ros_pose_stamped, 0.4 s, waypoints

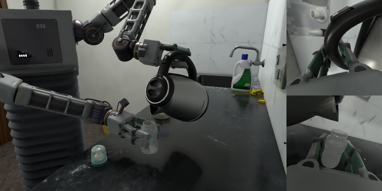R 570 372 83, 79 60 -13, 60 -80 -1, 52. L 507 519 310, 67 73 -14, 19 -34 -92, 32. Camera 1088 192 377, -91 29 -29, 31 95 -3
right_pose: {position: {x: 0.5704, y: 0.3724, z: 0.0826}, orientation: {x: -0.712, y: -0.237, z: -0.626, w: 0.213}}
right_gripper: {position: 0.0517}
left_pose: {position: {x: 0.5074, y: 0.5192, z: 0.3099}, orientation: {x: -0.742, y: 0.136, z: -0.348, w: 0.557}}
left_gripper: {position: 0.0317}

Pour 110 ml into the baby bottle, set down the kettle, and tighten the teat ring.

right_pose: {position: {x: 0.5701, y: 0.3724, z: 0.0828}, orientation: {x: -0.712, y: -0.237, z: -0.626, w: 0.213}}
right_gripper: {position: 0.0420}
left_pose: {position: {x: 0.5070, y: 0.5179, z: 0.3118}, orientation: {x: -0.738, y: 0.138, z: -0.347, w: 0.561}}
left_gripper: {position: 0.0221}
